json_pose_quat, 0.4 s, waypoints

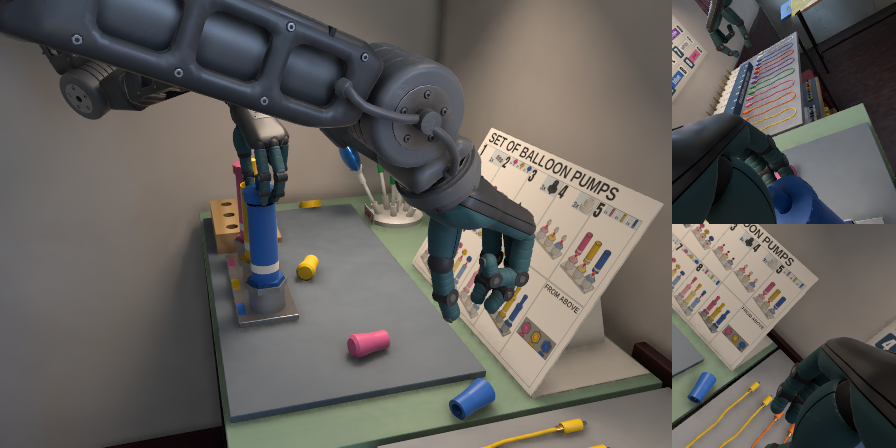R 524 -490 1010, -1 0 -100, 96 27 -1, 26, tips 15 26 125, 24 67 126, 6 68 125, -10 40 66. L 395 -59 988, 0 -1 -100, -32 95 -1, 44, tips 15 -16 124, 24 -76 125, 6 -75 125, -10 -42 56. Base. Camera 280 -912 1285, 25 89 -38, 96 -27 -1
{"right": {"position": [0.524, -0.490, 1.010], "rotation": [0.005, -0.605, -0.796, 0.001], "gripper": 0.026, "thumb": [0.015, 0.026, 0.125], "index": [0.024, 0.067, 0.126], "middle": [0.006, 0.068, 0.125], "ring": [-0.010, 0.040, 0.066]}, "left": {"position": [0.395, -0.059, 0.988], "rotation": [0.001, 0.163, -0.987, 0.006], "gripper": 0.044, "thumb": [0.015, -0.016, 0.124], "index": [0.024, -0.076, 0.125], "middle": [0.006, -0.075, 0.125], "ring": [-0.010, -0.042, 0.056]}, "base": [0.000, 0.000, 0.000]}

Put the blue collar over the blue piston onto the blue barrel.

{"right": {"position": [0.523, -0.490, 1.010], "index": [0.024, 0.068, 0.126]}, "left": {"position": [0.395, -0.059, 0.977], "gripper": 0.029, "thumb": [0.016, -0.040, 0.120], "index": [0.023, -0.063, 0.123], "middle": [0.005, -0.064, 0.122], "ring": [-0.010, -0.042, 0.057]}}
